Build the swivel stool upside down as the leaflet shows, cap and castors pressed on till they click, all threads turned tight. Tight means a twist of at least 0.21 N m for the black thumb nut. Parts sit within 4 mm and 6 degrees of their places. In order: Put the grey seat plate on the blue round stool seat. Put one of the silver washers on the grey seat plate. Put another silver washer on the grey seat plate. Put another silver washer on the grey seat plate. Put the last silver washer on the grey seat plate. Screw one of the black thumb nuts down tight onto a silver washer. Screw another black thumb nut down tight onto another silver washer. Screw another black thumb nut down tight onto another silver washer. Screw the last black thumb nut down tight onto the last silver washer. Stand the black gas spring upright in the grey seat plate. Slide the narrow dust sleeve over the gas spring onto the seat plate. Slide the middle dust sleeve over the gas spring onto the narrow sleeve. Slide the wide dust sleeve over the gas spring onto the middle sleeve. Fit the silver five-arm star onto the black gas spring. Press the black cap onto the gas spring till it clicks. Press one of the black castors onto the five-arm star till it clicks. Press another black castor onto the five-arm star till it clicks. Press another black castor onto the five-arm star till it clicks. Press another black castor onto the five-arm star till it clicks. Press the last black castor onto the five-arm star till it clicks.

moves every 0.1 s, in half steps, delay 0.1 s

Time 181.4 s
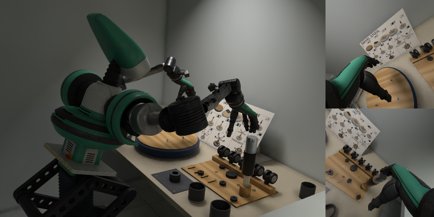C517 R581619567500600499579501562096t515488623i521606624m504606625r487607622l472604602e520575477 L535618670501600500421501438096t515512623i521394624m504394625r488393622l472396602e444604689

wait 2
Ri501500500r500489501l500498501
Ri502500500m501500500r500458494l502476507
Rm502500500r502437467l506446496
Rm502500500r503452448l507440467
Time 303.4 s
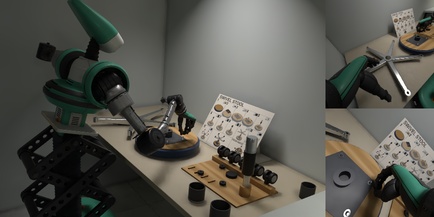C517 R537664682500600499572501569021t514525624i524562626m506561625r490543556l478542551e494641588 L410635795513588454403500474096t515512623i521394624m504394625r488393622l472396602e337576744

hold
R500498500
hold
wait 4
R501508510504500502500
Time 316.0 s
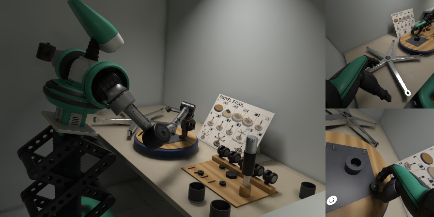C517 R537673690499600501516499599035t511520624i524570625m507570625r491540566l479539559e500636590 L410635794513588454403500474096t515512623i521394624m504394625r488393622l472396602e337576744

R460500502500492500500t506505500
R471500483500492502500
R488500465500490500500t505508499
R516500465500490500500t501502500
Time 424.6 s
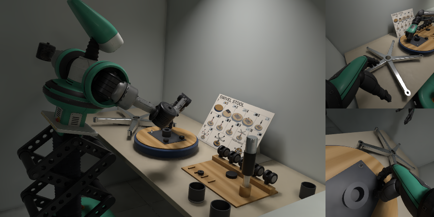C517 R514673715500600501428499570033t517525624i523571626m507575626r490540566l478539560e506622622 L409634794513588454403500474096t515512623i521394624m504394625r488393622l472396602e337576744

R532500534i500499500m500495499
R503500526m500498500
R471500516i500495499
R460498500i500499499
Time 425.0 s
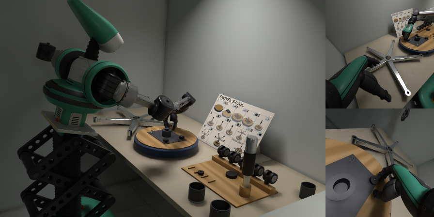C517 R519673722499600500428500570033t515523624i524571626m507570625r490540566l478539560e504617632 L410635795513588454403500474096t515512623i521394624m504394625r488393622l472396602e337576744

R467498484
R471500475i500501500
R475500473e512512461
R493498472t505505500
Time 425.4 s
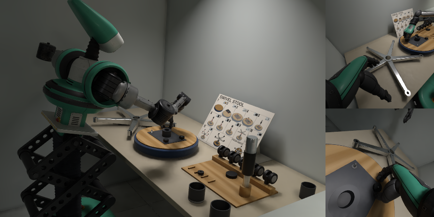C517 R512673720500600500428500570037t512519625i524570625m506570625r490540566l478539560e505621626 L410635794513588454403500474096t515512623i521394624m504394625r488393622l472396602e337576744

R515498475
R530500496t500501500
R533500520
R530500537
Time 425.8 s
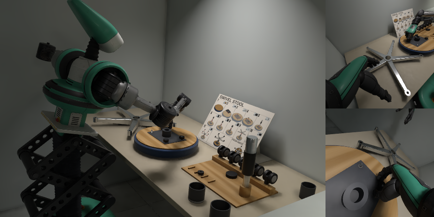C517 R514673716500600500428500570033t516523625i524571625m507573626r490540566l478539560e506622623 L409634794513588454403500474096t515512623i521394624m504394625r488393622l472396602e337576744

R524500539
R513498525
R504498508500500498500
hold
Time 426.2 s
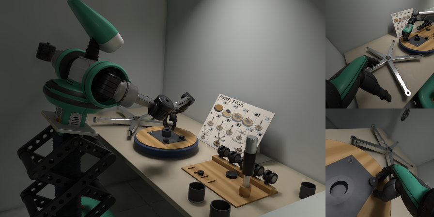C517 R519673723499600500428500570032t515523625i524571625m506570625r490540566l478539560e504617634 L410635795513588454403500474096t515512623i521394624m504394625r488393622l472396602e337576744

hold
R498500500
hold
hold
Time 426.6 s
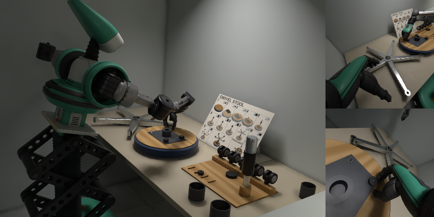C517 R519673723500600500428500570032t515523625i524571625m506570625r490540566l478539560e504617633 L410635794513588454403500474096t515512623i521394624m504394625r488393622l472396602e337576744

hold
R486500501
R472500501
R468500492
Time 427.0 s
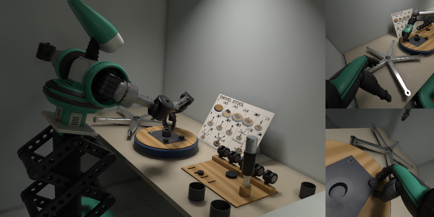C517 R517673723500600500428500569032t515523625i524571625m506570625r490540566l478539560e504617633 L410635794513588454403500474096t515512623i521394624m504394625r488393622l472396602e337576744

R473498479
R473500473
R475500473
R493500472t506505499
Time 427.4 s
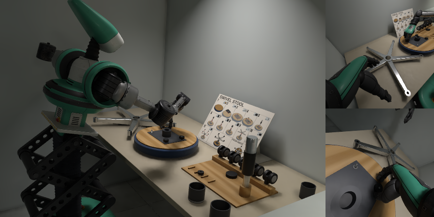C517 R512673719501600500428500570037t512519625i524571625m506570625r490540566l478539560e505621626 L410635794513588454403500474096t515512623i521394624m504394625r488393622l472396602e337576744

R517498477t503504499
R530500496t500501500
R531500520t499499500
R528500531
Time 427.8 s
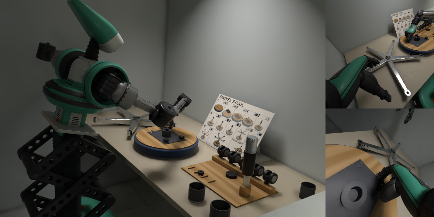C517 R514673717500600500428500569033t516524624i524571625m507573626r490540566l478539560e506622623 L409634794513588454403500474096t515512623i521394624m504394625r488393622l472396602e337576744

R520498529
R501498512i500499500
R486498497
R481500489
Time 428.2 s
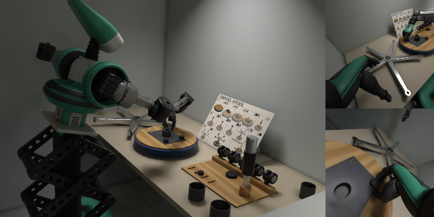C517 R517673721500600500428500569033t515523624i524571625m506570625r490540566l478539560e504619631 L410635795513588454403500474096t515512623i521394624m504394625r488393622l472396602e337576744

R487500489e507504480
R494500492
hold
hold
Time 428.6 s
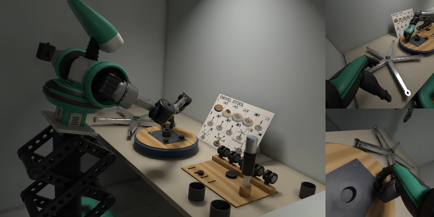C517 R515673719500600500428500570033t515523624i524571625m506570625r490540566l478539560e505620627 L410635794513588454403500474096t515512623i521394624m504394625r488393622l472396602e337576744

Rt500502500i500498500m500497500
Rt500504500i500496500m500495500
Ri500496500m500495500
Rt500504500i500496500m500495500
Rt500499500i500496500m500495500
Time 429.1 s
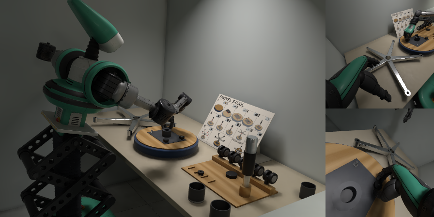C517 R515673719500600500428500570026t515525624i524567625m506565625r490540566l478539560e505620627 L410635794513588454403500474096t515512623i521394624m504394625r488393622l472396602e337576744

Ri500495500m500499500
Rt500502500i499500500m500498499
Rt501515497i499496498m499494497r500501499l501501499
Rt502524493i499491497m499489495r500500497l501500497
Rt502523493i499490497l501500497
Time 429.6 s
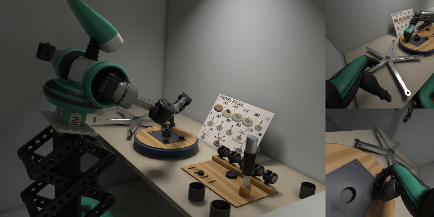C517 R514673719500600500428500570023t515526624i523564625m506564625r490540566l479539559e505620627 L409635794513588454403500474096t515512623i521394624m504394625r488393622l472396602e337576744

Rt502522493i498489497m500488496r500500497l501500497
R498498500r500500497l501500497
Rr500500497
Rr500500497l500500498
